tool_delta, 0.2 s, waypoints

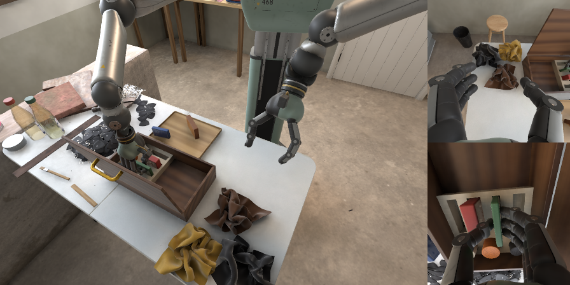R -296 662 495, 2 100 -2, -50 0 -86, 8, tips 0 -15 145, 23 10 146, 0 11 146, -23 11 146. L 116 450 379, -41 70 -58, -82 0 57, 79, tips 0 49 145, 23 -48 146, 0 -47 147, -23 -48 146. Base. Camera 729, -3 74 67, 100 4 0

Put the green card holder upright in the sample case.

R500500500500500500492t500505499i500497499m500498500r500497499 L500500499500501501501t500500500i500500500m500500500r500500500 B500500500
